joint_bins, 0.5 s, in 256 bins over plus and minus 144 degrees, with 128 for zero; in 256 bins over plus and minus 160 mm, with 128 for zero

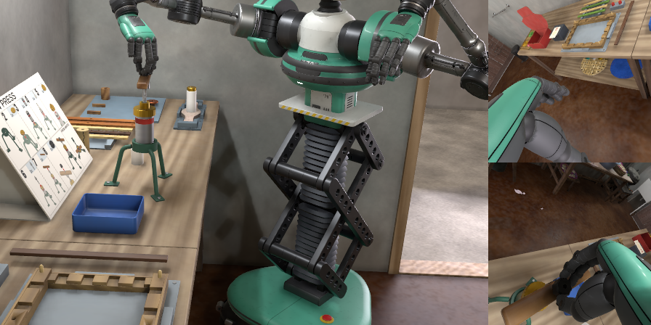R joints 108 34 -87 51 124 -86 -60, 604 -184 1132, 0 -1 -100, 15 99 -1, 18, tips 14 27 124, 24 61 125, 7 59 125, -10 40 61, -21 39 56. L joints 40 80 7 114 83 -98 22, 418 398 1198, 0 0 -100, -100 0 0, 96, tips 15 12 123, 21 -106 124, 4 -106 125, -13 -107 122, -28 -104 102. Torso joints 273. Base. Camera 1637 1009 1472, -73 -59 -35, -65 76 5

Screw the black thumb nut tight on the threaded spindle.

140 138 114 156 104 148 193 7 128 130 127 128 127 128 127 126 127 128 129 125 128 129 126 128 128 128 128 128 128 128 255 128 128 128 128 128 128 128 128 128 128 128 128 128 128 128 127 128 128 128
